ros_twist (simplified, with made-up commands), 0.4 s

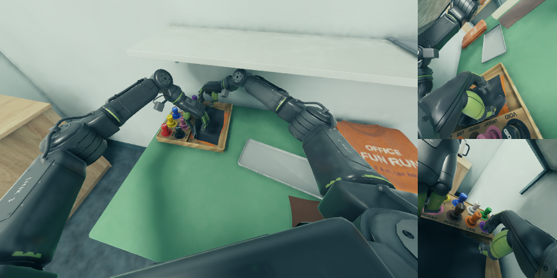R 685 -130 76, 19 22 -96, 64 71 29, 32, tips 15 24 124, 24 70 125, 6 70 125, -10 40 66, -21 39 60. L 528 -56 71, -1 -5 -100, 31 95 -5, 32, tips 15 -23 124, 24 -70 125, 7 -70 125, -10 -40 66, -21 -39 59. Base. Head -12 50. Camera 100 -17 499, 63 -13 -77, -21 -98 0

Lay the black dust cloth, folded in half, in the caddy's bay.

right_twist: {linear: {x: -0.001, y: 0.001, z: 0.002}, angular: {x: 0.00, y: 0.00, z: 0.00}}
right_gripper: {position: 0.032}
right_thumb: {thumb_x: 0.000, thumb_y: 0.000, thumb_z: 0.000}
right_index: {index_x: 0.000, index_y: 0.000, index_z: 0.000}
right_middle: {middle_x: 0.000, middle_y: 0.000, middle_z: 0.000}
right_ring: {ring_x: 0.000, ring_y: 0.000, ring_z: 0.000}
right_little: {little_x: 0.000, little_y: 0.000, little_z: 0.000}
left_twist: {linear: {x: -0.001, y: -0.001, z: 0.005}, angular: {x: -0.01, y: 0.01, z: 0.00}}
left_gripper: {position: 0.032}
left_thumb: {thumb_x: 0.000, thumb_y: 0.000, thumb_z: 0.000}
left_index: {index_x: 0.000, index_y: 0.000, index_z: 0.000}
left_middle: {middle_x: 0.000, middle_y: 0.000, middle_z: 0.000}
left_ring: {ring_x: 0.000, ring_y: 0.000, ring_z: 0.000}
left_little: {little_x: 0.000, little_y: 0.000, little_z: 0.000}
cmd_vel: {linear: {x: 0.000, y: 0.000}, angular: {z: 0.000}}
head: {pan: 0.00, tilt: 0.00}
